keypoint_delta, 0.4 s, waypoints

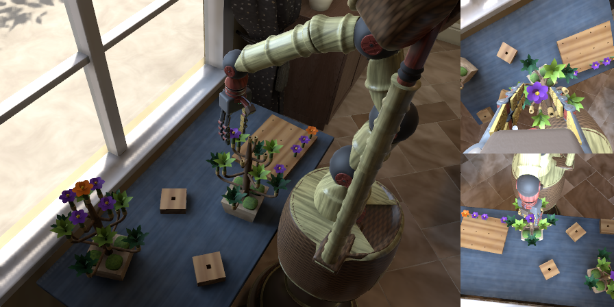R 38 986 963, 0 100 0, 81 0 59, 60. Base. Camera 1390, 2 75 66, 100 -3 0

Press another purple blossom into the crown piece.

R501471501500500499500500499 B500500500
